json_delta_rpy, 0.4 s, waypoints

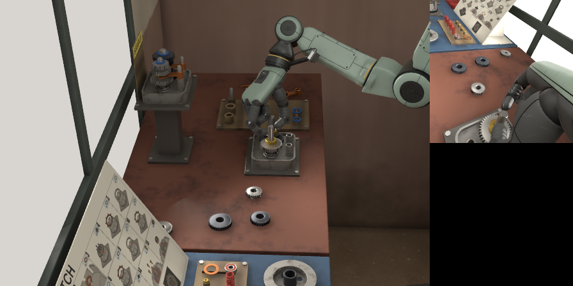R 514 138 96, -25 18 -95, 50 87 3, 14, tips 22 33 128, 23 79 131, 8 53 80, -14 50 71. Base. Camera -75 1550 1079, 39 -74 -55, -90 -44 -5

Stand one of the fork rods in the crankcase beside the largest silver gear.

{"arm": {"position": {"x": 0.1, "y": 0.7, "z": 40.7}, "rotation": {"roll": 0.0, "pitch": 0.2, "yaw": 0.0}, "thumb": {"thumb_x": 0.1, "thumb_y": -0.1, "thumb_z": 0.0}, "index": {"index_x": 0.0, "index_y": 0.3, "index_z": 0.2}, "middle": {"middle_x": 0.0, "middle_y": -0.6, "middle_z": 9.4}, "ring": {"ring_x": 0.0, "ring_y": -1.8, "ring_z": 8.4}}, "base": {"forward": 0.2, "left": 0.0, "turn_left": 0.0}}
